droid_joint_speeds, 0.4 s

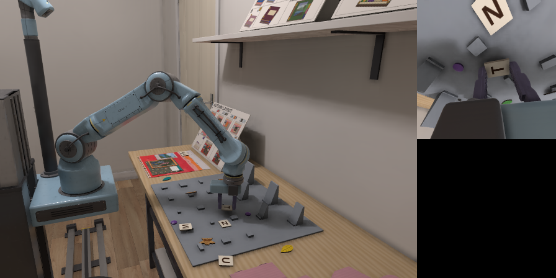R joints 29 52 -12 84 -1 53 57, 541 -349 36, -1 1 -100, -89 45 1, 37. Torso joints 500. Base. Camera 114 -1167 541, 37 89 -28, 93 -38 0

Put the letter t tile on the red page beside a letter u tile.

[-0.35, -0.29, -0.03, 0.38, 0.02, -0.11, 0.19, 0.62, 0.000, 0.000, 0.000, 0.000]
